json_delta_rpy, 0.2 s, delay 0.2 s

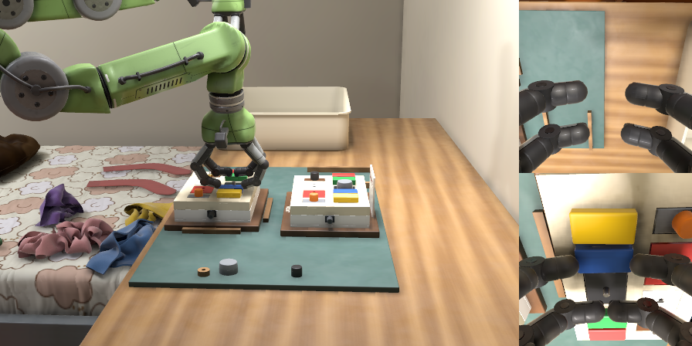R 500 43 67, 2 20 -98, -100 5 -1, 35, tips 18 -26 131, 18 25 130, -18 9 125, -18 -8 125. L 472 385 260, 1 0 -100, 6 100 0, 26, tips 18 21 131, 18 -21 131, -18 -20 130, -18 21 131. Base. Camera 610 -1187 430, -5 96 -27, 100 5 -2

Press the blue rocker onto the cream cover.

{"right": {"position": {"x": 0.3, "y": 0.2, "z": 4.6}, "grip": 0.15, "thumb": {"thumb_x": 0.0, "thumb_y": -3.3, "thumb_z": 1.2}, "index": {"index_x": 0.0, "index_y": 5.2, "index_z": 2.4}, "middle": {"middle_x": 0.0, "middle_y": 4.6, "middle_z": 2.0}, "ring": {"ring_x": 0.0, "ring_y": -5.1, "ring_z": 2.1}}, "left": {"position": {"x": 0.3, "y": 0.3, "z": -0.3}}}
